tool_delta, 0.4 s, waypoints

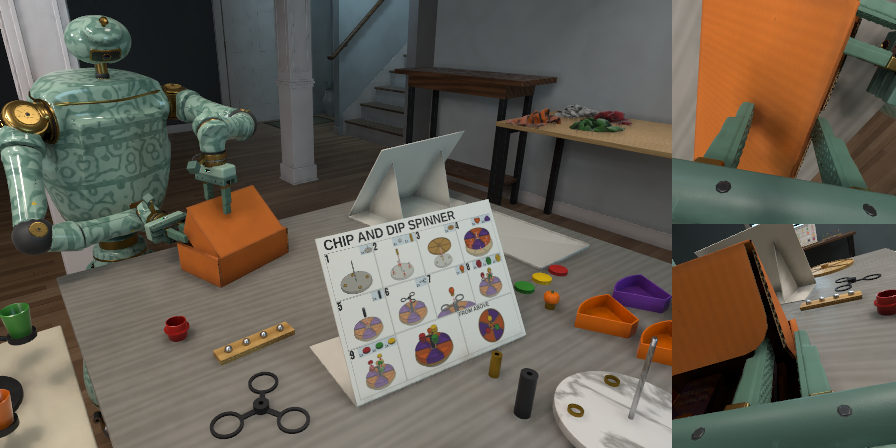R -392 511 1135, 77 1 -64, -63 7 -77, 20. L -320 450 1191, -1 100 0, -82 0 58, 53. Base. Camera 617, 0 39 92, 100 1 0

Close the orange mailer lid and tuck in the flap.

R527572460505498487500 L497498507506499504499 B500500500
